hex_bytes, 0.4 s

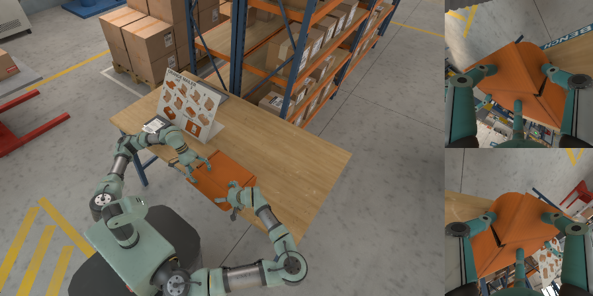R 36 1078 607, -39 81 45, -63 -59 51, 89, tips 0 -51 147, 43 26 147, -48 31 146. L -104 1075 736, 45 84 -31, -59 54 59, 88, tips 0 51 147, 42 -25 147, -47 -29 146. Base. Camera 1952, 1 76 64, 100 -1 0

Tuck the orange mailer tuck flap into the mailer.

8017FA8227287EE7E47958008008008008008007F18088098048018268C17E881B687800800800800800800800800800800800800
